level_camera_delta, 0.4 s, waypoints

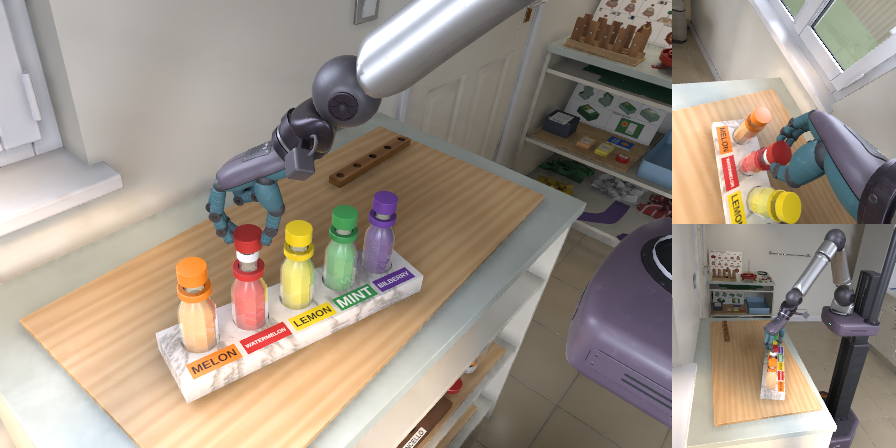R -86 442 555, 0 100 0, -98 0 17, 31, tips 15 23 124, 24 69 125, 6 68 125, -10 42 56, -22 42 51. Base. Camera 1491, 4 60 80, 100 -7 0

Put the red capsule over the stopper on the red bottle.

R499503501500500500485t502518495i499491498m500491497r500499501l500500500 B500500500
